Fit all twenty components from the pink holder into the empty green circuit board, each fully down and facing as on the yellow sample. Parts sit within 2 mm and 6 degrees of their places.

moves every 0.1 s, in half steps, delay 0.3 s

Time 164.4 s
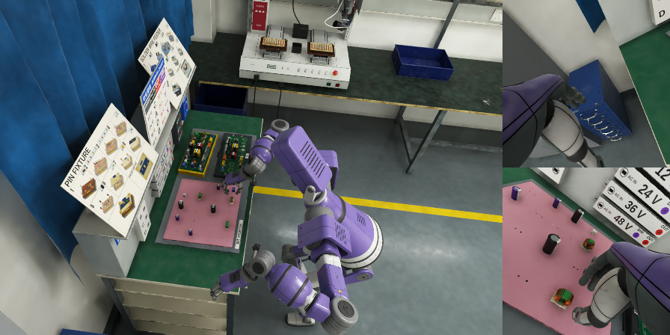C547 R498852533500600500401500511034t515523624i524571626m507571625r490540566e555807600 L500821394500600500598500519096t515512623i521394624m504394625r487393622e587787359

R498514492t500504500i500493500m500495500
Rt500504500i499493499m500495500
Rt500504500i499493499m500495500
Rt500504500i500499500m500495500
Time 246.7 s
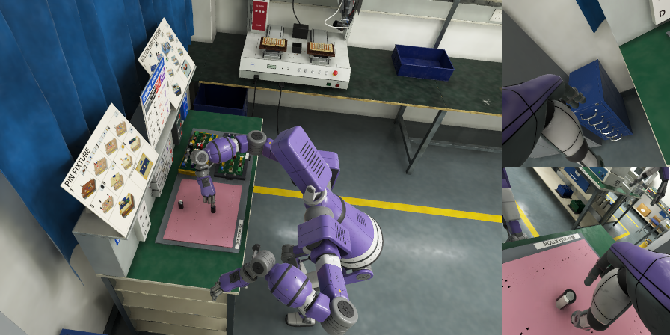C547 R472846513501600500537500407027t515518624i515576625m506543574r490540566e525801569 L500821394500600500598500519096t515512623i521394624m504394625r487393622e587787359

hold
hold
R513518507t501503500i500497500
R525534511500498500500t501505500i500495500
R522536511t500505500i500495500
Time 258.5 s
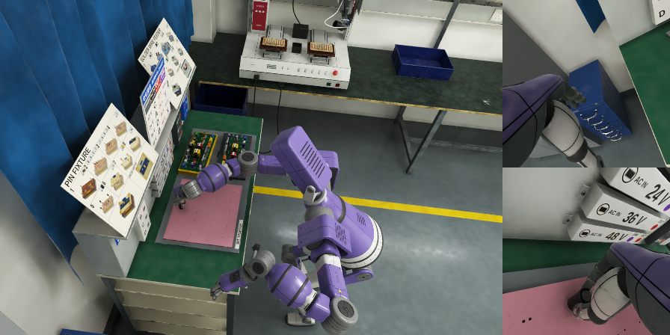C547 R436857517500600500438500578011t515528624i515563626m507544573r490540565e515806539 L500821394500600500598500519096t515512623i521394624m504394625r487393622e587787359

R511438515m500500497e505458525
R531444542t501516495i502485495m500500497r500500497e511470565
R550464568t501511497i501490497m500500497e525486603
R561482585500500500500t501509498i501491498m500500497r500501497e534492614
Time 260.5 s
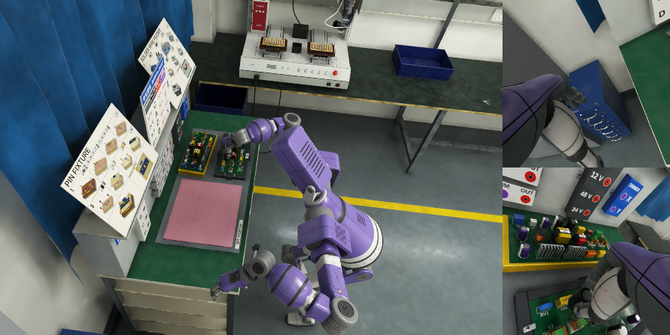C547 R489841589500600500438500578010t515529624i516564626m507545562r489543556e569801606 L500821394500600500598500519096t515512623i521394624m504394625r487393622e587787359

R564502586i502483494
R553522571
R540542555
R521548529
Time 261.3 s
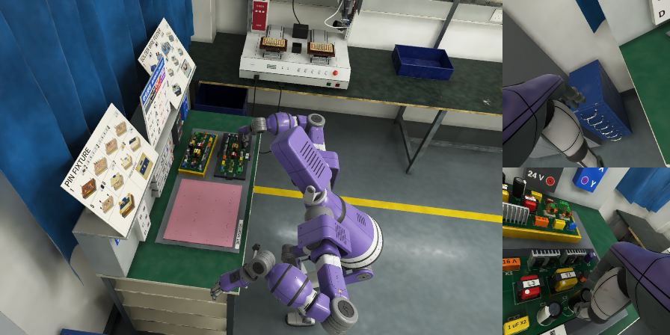C547 R511849618500600500438500578010t515529624i515563625m507545562r489543556e601803609 L500821394500600500598500519096t515512623i521394624m504394625r487393622e587787359

Rr500499500
R500500500
R499504498502498499500
R499506498
R499508498503498501500
R499510498
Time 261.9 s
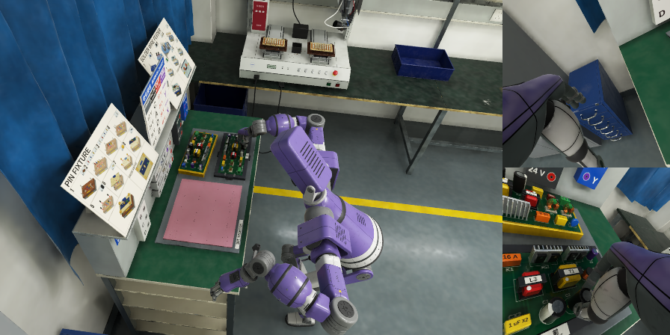C547 R511851618500600500438500578011t516529624i515564626m507545563r489543556e602803609 L500821394500600500598500519096t515512623i521394624m504394625r487393622e587787359

R502510499
R500510500
R500506500
hold
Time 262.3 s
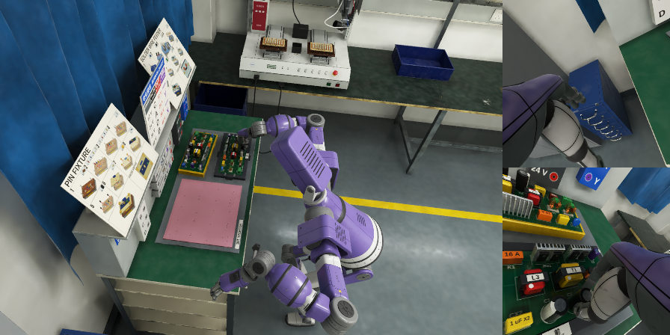C547 R510853617500600502437498577011t516529624i515564626m507545563r489543556e602803609 L500821394500600500598500519096t515512623i521394624m504394625r487393622e587787359

hold
Rt500504499i501495499
Rt499500500i500499500
Rt500499500i500501500
Rt500498500i500502500
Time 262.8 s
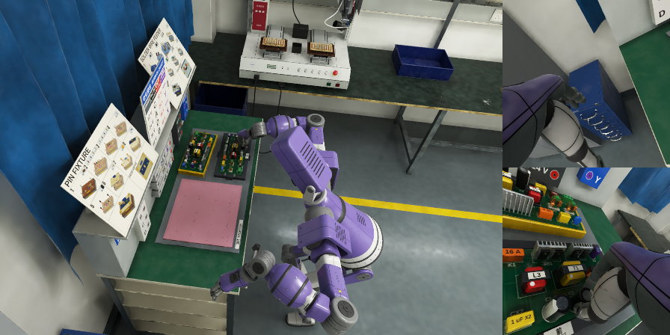C547 R510854617500600502437498577012t515528624i515565626m507545563r489543556e602803609 L500821394500600500598500519096t515512623i521394624m504394625r487393622e587787359

Rt500498500i500502500
Rt500497500i500503500
Ri500504500m500499502r500499502
Ri500502500m500499505r500499505
Rm499500506r501498506
Rm499500506r500499506
R500492500m500500506r500499505
R500474500m500499504
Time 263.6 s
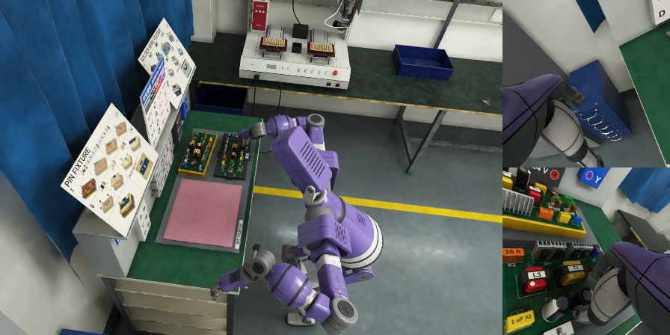C547 R510854617500600502437498577017t515524624i515570626m507544565r490542558e602803609 L500821394500600500598500519096t515512623i521394624m504394625r487393622e587787359

R500452500m500500502
R500434500m500500501r500500501
R504422507499496498500
R510414517499490498500m500500501e503502501
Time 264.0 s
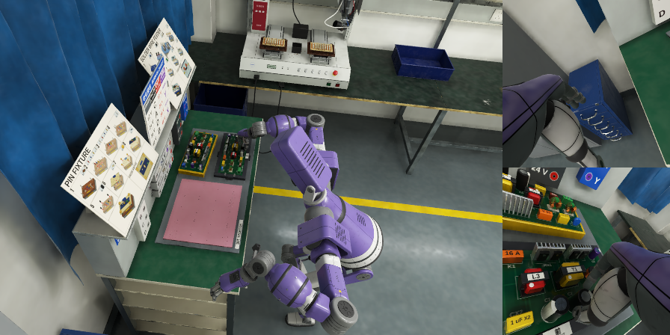C547 R510852617500600502437499577017t515524624i515570626m506543573r490540565e602803609 L500821394500600500598500519096t515512623i521394624m504394625r487393622e587787359

R520416535498482501500e514504501
R530432554498476501500e526506497
R537446566499476498500e528504496
R536460565499480498500e519504496
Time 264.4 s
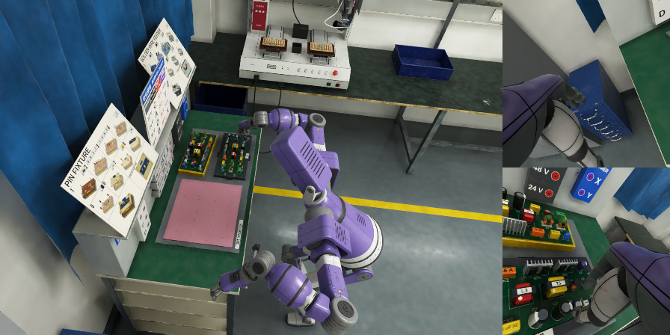C547 R511836619500600501434499575017t515524624i515570626m507543574r490540566e602803609 L500821394500600500598500519096t515512623i521394624m504394625r487393622e587787359

R530468554500484500500
R522476540500490500500
R514486524500494500500
R504494511
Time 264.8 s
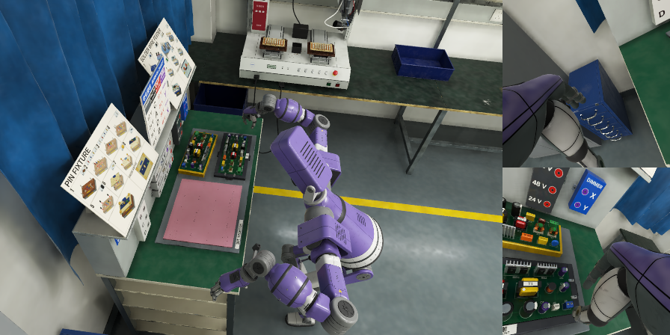C547 R518823631500600500423500564017t515524624i515570626m506543574r490540566e607804608 L500821394500600500598500519096t515512623i521394624m504394625r487393622e587787359

hold
hold
hold
hold
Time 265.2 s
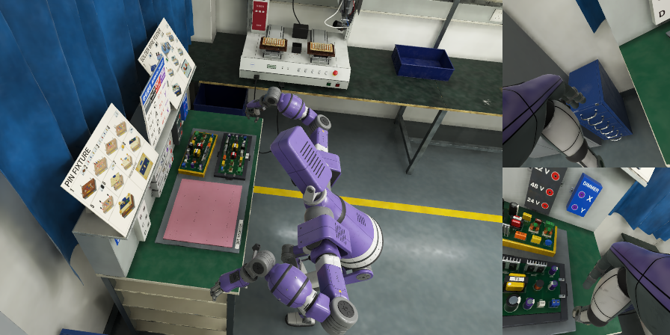C547 R522820637500600500419500559017t515524624i515570626m506543574r490540566e607804608 L500821394500600500598500519096t515512623i521394624m504394625r487393622e587787359

hold
hold
hold
hold
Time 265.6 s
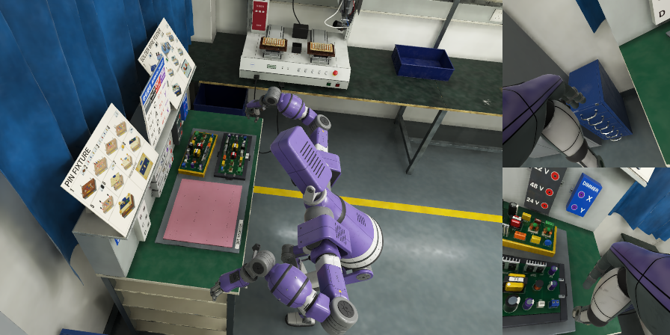C547 R522820637500600500419500559017t515524624i515570626m506543574r490540566e607804608 L500821394500600500598500519096t515512623i521394624m504394625r487393622e587787359

hold
hold
hold
hold
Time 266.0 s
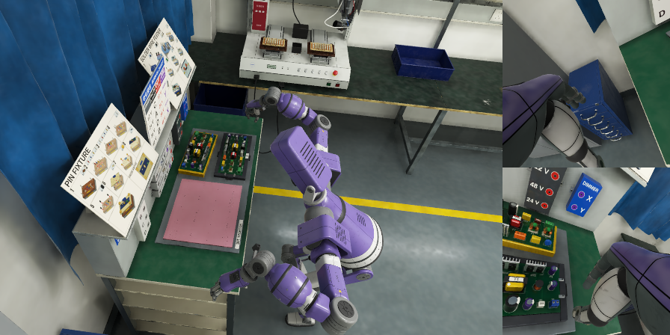C547 R521820637500600500419500559017t515524624i515570626m506543574r490540566e607804608 L500821394500600500598500519096t515512623i521394624m504394625r487393622e587787359

done
